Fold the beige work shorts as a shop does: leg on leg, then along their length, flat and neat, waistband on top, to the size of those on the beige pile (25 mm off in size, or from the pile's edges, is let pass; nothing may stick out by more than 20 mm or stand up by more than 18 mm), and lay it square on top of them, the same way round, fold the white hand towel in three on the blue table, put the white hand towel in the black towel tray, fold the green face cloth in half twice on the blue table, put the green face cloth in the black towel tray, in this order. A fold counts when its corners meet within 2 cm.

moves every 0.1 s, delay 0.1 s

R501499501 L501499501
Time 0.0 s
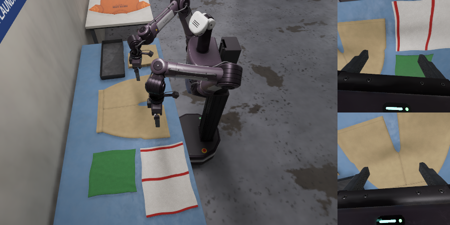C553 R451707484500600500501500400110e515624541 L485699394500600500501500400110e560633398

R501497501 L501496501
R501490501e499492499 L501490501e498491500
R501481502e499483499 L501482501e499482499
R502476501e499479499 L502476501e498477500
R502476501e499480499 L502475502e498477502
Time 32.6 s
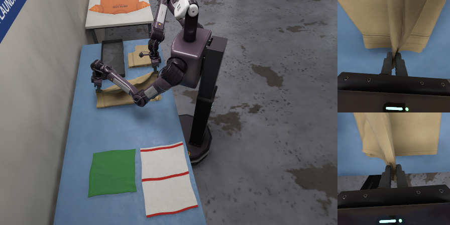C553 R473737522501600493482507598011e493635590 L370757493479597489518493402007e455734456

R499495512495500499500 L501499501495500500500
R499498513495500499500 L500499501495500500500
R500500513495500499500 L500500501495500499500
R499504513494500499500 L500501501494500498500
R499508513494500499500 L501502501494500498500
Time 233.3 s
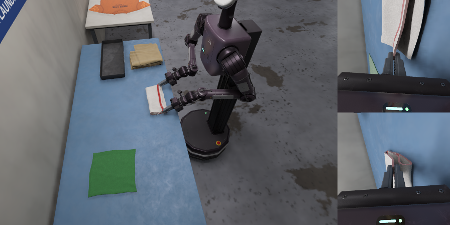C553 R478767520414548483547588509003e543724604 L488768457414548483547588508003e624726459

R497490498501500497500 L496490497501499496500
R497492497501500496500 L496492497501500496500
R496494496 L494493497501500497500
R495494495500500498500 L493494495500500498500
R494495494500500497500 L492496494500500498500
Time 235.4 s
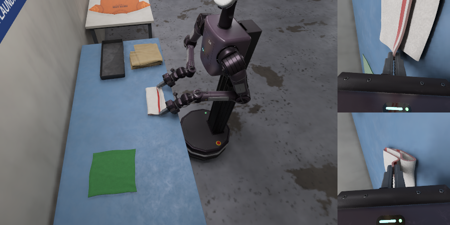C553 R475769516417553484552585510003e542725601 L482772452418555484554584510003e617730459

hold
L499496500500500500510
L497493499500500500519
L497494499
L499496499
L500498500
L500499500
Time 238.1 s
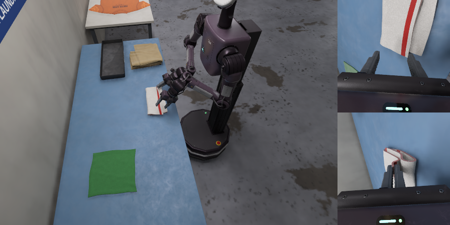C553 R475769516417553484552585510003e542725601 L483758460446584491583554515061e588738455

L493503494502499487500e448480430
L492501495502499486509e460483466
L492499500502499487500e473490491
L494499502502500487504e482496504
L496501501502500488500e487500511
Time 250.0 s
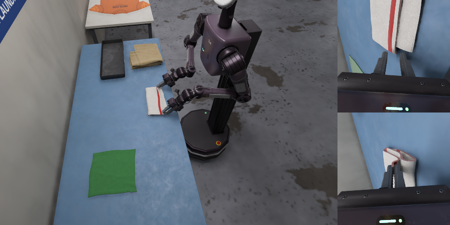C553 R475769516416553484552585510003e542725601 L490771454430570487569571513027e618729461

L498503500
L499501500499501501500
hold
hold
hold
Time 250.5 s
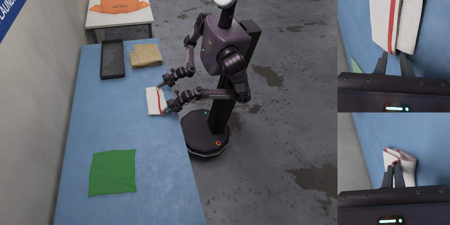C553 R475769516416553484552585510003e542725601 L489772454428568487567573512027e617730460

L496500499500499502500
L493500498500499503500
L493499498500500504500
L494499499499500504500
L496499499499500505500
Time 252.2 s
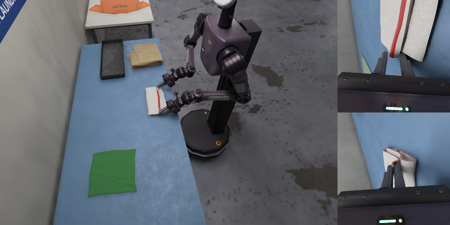C553 R475769516417553484552585510003e542725601 L484772453419556484555583511027e617730459

hold
hold
L501500500500500500493
L501499500500500500493
hold
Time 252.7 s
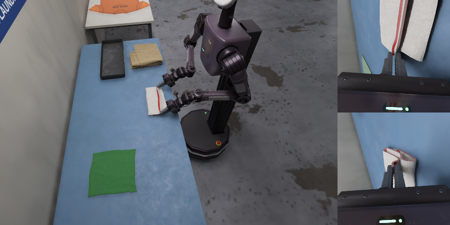C553 R475769516417553484552585510003e542725601 L484772453419556485555583511006e617730459

hold
hold
L501500499500500500490
hold
hold
hold
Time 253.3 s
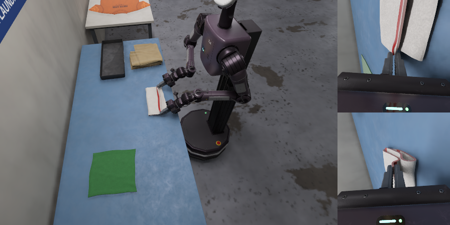C553 R475769516417553484552585510003e542725601 L484772453419556485555583511005e617730459

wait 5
R500496500 L501495501
R500493501500500499500 L502491501
R500492501500500498500 L503490501
R500492501 L502490502
R500491501500500499500 L502490502500500501500
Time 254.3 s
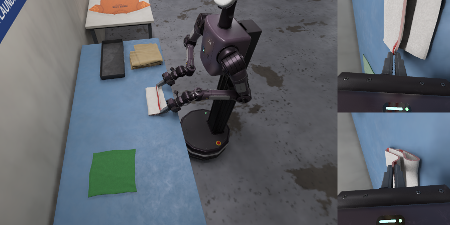C553 R475766516417554484553584510003e541725602 L484769454419556485555583511005e618729460

R500491501500500498500 L502490502
R499492502501500498500 L501490502500500500500
R499492503501500498500 L501490502500500499500
R499491503500500498500 L500490503501500498500
R499491504500500498500 L500490504501500497500
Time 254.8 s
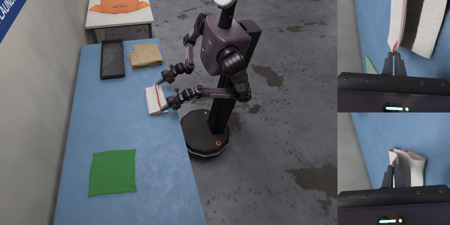C553 R474762517420557484556582510003e540724603 L484763455419557485556582511005e618729461

R499491504501500498500 L501490504
R499493504501500498500 L501492505500500498500
R500495502500500498500 L501494503500500498500
R501497502
R502500501500500501500 L502500501500499501500
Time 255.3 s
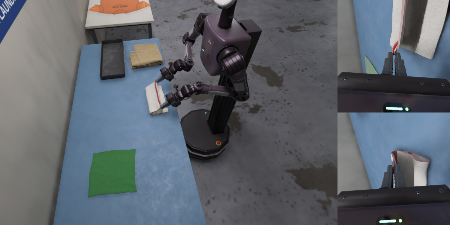C553 R473758519422560485559580511003e539722605 L484759457421560485559580511005e616730464

R504503500500500503500 L504504501500499503500
R506506501499500504500 L507507501499500504500
R508509501499500504500 L508508501499500504500
R508510501499500504500 L508508501500500504500
R507508501499500504500 L507509501500500504500
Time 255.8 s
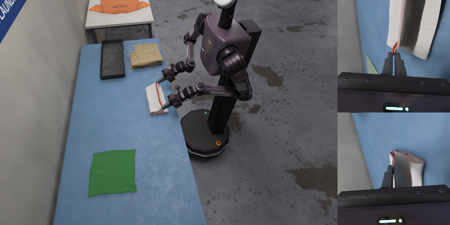C553 R476761520419556484555583510003e541722606 L487762458418556484554583511004e620728463

R506508501500500503500 L506508501499500504500
R505507500500500503500 L505507501499500503500
R504506500499500503500 L504506501500501503500
R504506500499500503500 L504506500500500503500
R504506500500500503500 L504506500499500503500
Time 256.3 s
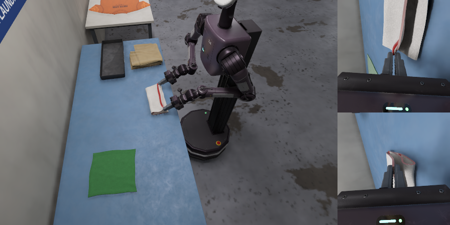C553 R478766520415551483550586509003e544723606 L489767458415550484549586510004e624726460

R503505501 L503506500499500503500
R503505500500500502500 L503505500
R503505500500500503500 L502505500500500502500
R502504500 L502505500500500503500
R502504500499500502500 L502504499
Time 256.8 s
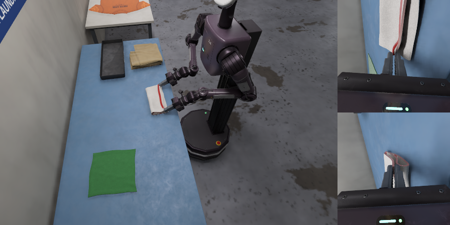C553 R479769521413547483546588509003e545724605 L490770459413546483546589509004e625725460

hold
L501500500
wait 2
L500500499
L499500499499500501500
L498500499
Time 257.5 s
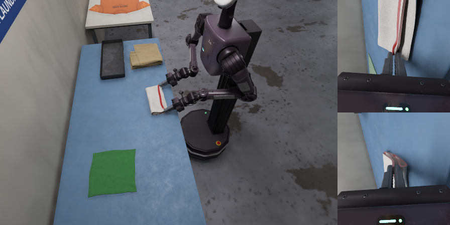C553 R480770521412545483545589508003e546724605 L490771458413545483545589509004e625725459

L498500499500500500500
L498500499
L499500499
hold
L500499500
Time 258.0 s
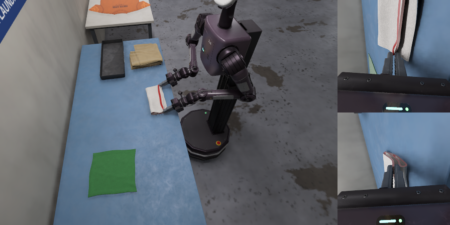C553 R480770521412545483545589508003e546724605 L489772458412545483545589509004e624726459

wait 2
R500497499500500500506 L500497499500500500510
R498495499500500500515 L499495499500500500514
R498494499 L498495499
R499495500500500500517 L499496500500500500516
L500497500
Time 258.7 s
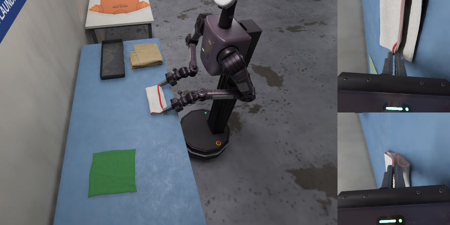C553 R479768520413545483545589508003e545724605 L488770458413545483545589508007e623726459

hold
hold
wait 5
L502499500
R502498500 L503498500
R504497500 L505497500
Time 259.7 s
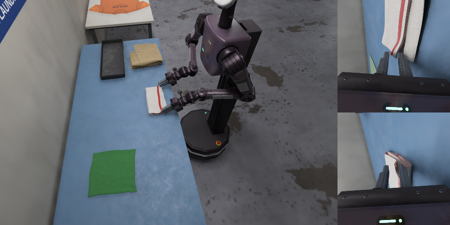C553 R479768520413545483545589508020e545724605 L488769458413546483545589508020e623726460

R506497500 L506497501
R507496501e508502500 L508496502
R508496502e512502501 L510495502
R509496502e512501501 L511494502
R510494501e512501500 L511494502
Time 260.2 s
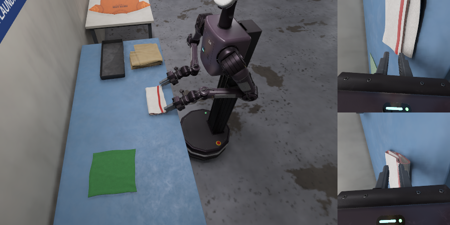C553 R482766521413546483545589508020e548724605 L492767459413545483545589508020e627724459

R510494502e512501500 L512494502
R510495502e511500501 L513494502
R507497501 L509496501
L503498500
hold
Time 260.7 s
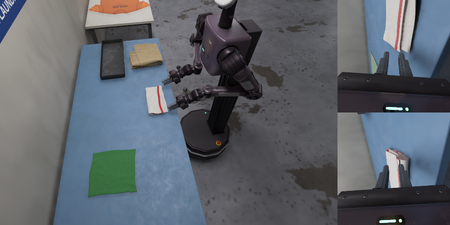C553 R486764522413545483545589508020e554724606 L497765460413546483545589508020e632720459

hold
R501499500
hold
hold
L502500499
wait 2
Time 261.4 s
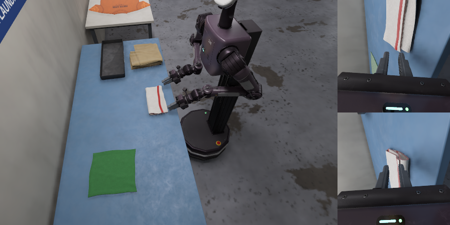C553 R486764522413545483545589508020e554724606 L497765459413546483545589508020e632720459

hold
L497498500500500497503
L493497499501500494508e490508502
L489496499502500492500
L488496499502500490515
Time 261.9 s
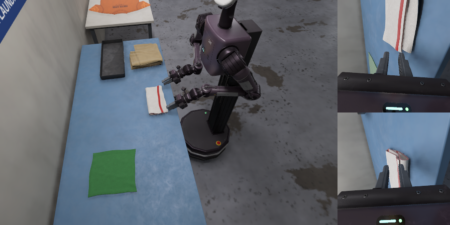C553 R486764522413545483545589508020e554724606 L495764459416551484550586509021e630722460

L487495498502500488500
L487495498503500487507
L486496498503500486500
L485497498503500485508
L485499499503500484500
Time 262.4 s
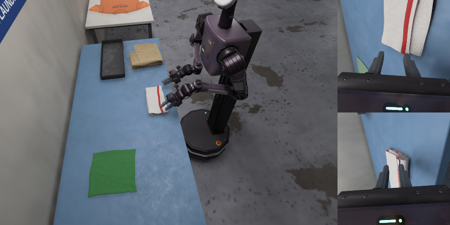C553 R486764522413545483545589508020e554724606 L487762458430570486569571513049e615730467

L485500499503500483506
L486501500503500484500e430515473
L486501501504501485506e428508443
L485501499504501486500e427495418
L485503494503499484506e435484423
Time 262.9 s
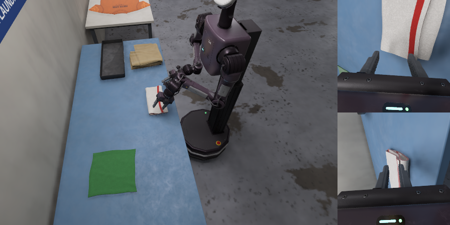C553 R486764522413546483545589508020e554724606 L479762459451587492586549515062e580738456

L487505491502498483500e452481455
L489503493502499483505e467487487
L492503498503500484500e476493503
L494503499503500486500e481495509
L496505499503500488500e485496511
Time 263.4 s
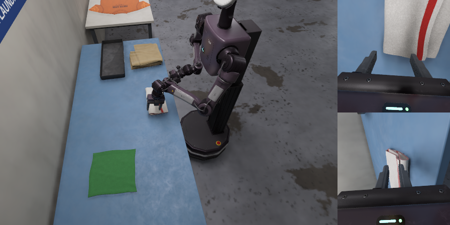C553 R486764522413546483545589508020e554724606 L471764457480598496596521518073e556731435

L499508499502500490500
L500512499502500492500
L501517499501500494500
L501515500501500496500
hold
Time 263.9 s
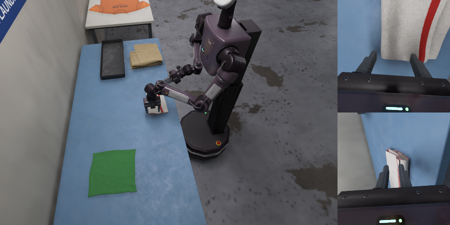C553 R486764522413546483545589508020e554724606 L470772457499600500598501519073e550729441

hold
hold
hold
L503500500
L504501500
L505501500
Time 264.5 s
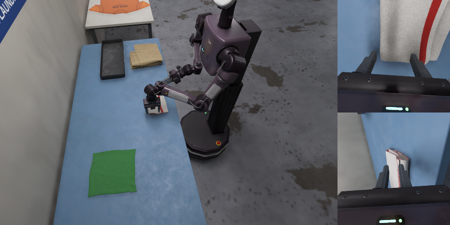C553 R486764522413545483545589508020e554724606 L470772457500600500598500519073e550730442

L506500500
L506500500499500500503
L506500501499500500503
L506500501500500500503
L506500501500500500503
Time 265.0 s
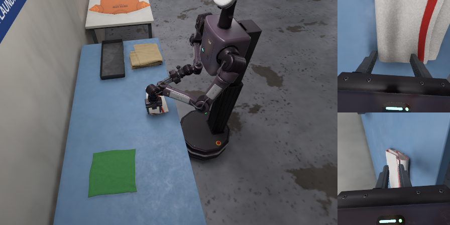C553 R486764522413545483545589508020e554724606 L473773457500600499598500519073e552730441

L506499501500500500497
L506499501
L506500500
L506501500
L506501501
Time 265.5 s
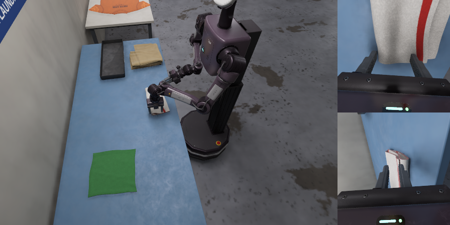C553 R486764522413545483545589508020e554724606 L475773458500600499598500519073e554731439

L505501501
L504501500500500500503
L504502500500500500503
L503501500500500500503
L502500500500500500503
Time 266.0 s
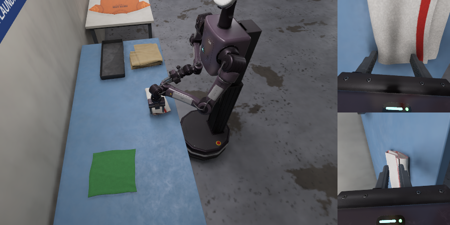C553 R486764522413545483545589508020e554724606 L477774458500600499598500519073e556732439

L501500500500500500497
hold
hold
hold
L500490500500500502500
L500480500500500504500e503499493
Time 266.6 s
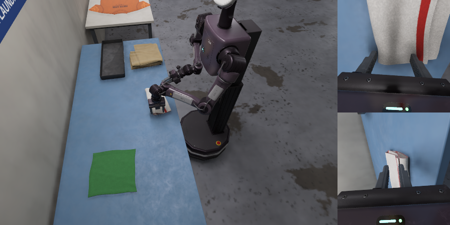C553 R486764522413545483545589508020e554724606 L478774458500600499598500519073e556732439

L499477499500500505500e504500492
L500481499499501507493e504500492
L504487499499502510500
L510492499498502513484
L517494498498503515500
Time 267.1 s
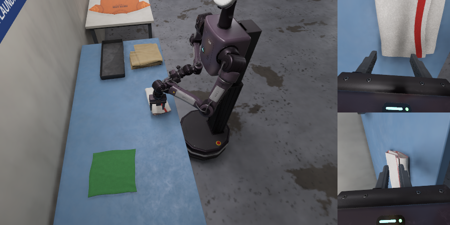C553 R486764522413546483545589508020e554724606 L478765458488599499598512517071e560732434

L523494498498503516491
L527495498498503516500
L527496500498504516493e561508521
L522497501498504515500e568507554
L517498502498503514500e570497586
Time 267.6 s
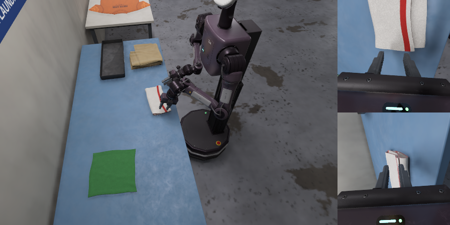C553 R486764522413545483545589508020e554724606 L490762457459591497591541510042e586736435

L513500498498501510500e557487577
L508501496499500505500e530490528
Le511498489
Le503501476
L501501499500500502495e507497485
